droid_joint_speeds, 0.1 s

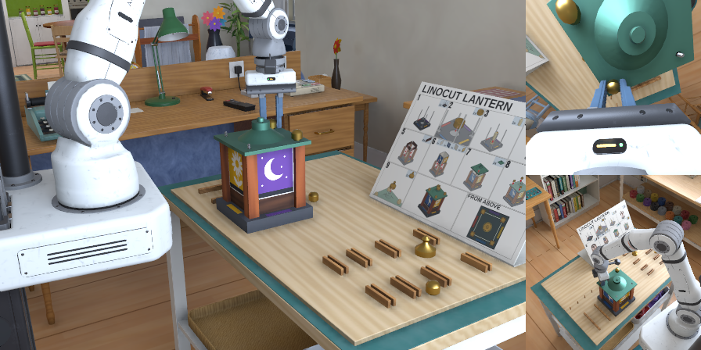R joints -25 23 116 0 42 131, 481 194 1022, 0 0 -100, -96 28 0, 23. Torso joints 572. Base. Camera -30 -1060 1368, 34 88 -33, 93 -37 -3

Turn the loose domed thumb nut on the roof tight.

[0.00, 0.00, 0.00, 0.00, 0.00, 0.00, 0.70, 0.000, 0.000, 0.000, 0.00]
